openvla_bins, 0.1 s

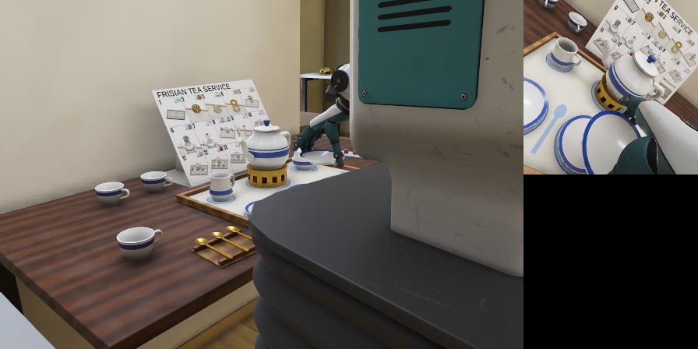R 151 -41 1058, 2 96 29, -68 -20 71, 96, tips 12 0 126, 25 133 108, 4 120 123, -13 117 118, -35 118 91. Base. Camera 396, -2 -95 -30

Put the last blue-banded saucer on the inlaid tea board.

128 128 128 128 128 128 255 128 128 128 128 128 128 128 128 128 128 128 128 128 128 128 128 119 119
